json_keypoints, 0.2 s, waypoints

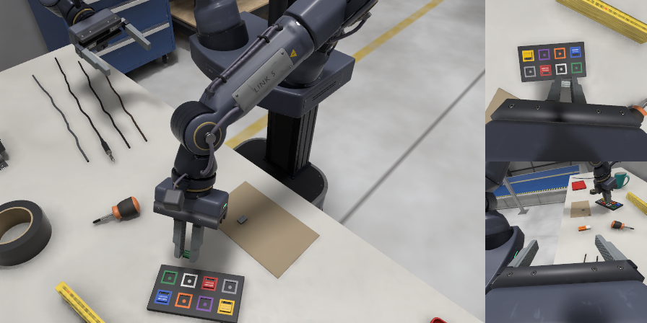R 456 -38 1036, -13 93 -36, 99 11 -6, 110. L 645 380 914, 38 19 -91, 43 -90 0, 17. Camera 816 683 1486, -49 -48 -72, -70 72 0
{"right": {"points": [471.5, -149.2, 1078.9, 391.8, -45.4, 1040.2, 520.7, -31.0, 1031.7]}, "left": {"points": [598.9, 358.1, 1022.2, 652.8, 363.8, 913.6, 636.7, 397.1, 913.6]}}

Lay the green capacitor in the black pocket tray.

{"right": {"points": [471.5, -149.1, 1078.8, 391.7, -45.3, 1040.2, 520.6, -30.7, 1031.9]}, "left": {"points": [635.4, 348.7, 1011.1, 688.0, 361.0, 902.6, 670.5, 389.1, 902.4]}}
